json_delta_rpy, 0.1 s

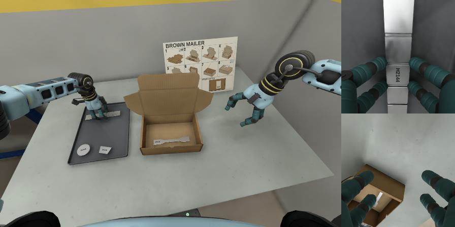R 442 -263 1028, 3 26 -97, -82 -55 -17, 62, tips 19 -39 131, 19 39 131, -19 39 131, -19 -40 131. L 562 364 868, 0 0 -100, 98 17 0, 27, tips 19 21 131, 19 -22 131, -19 -22 131, -19 21 131. Base. Head 0 52. Camera 128 -1 1435, 61 0 -79, 0 -100 0

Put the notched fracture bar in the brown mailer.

{"left": {"position": {"x": -0.2, "y": 0.1, "z": 1.8}, "grip": 0.10}}
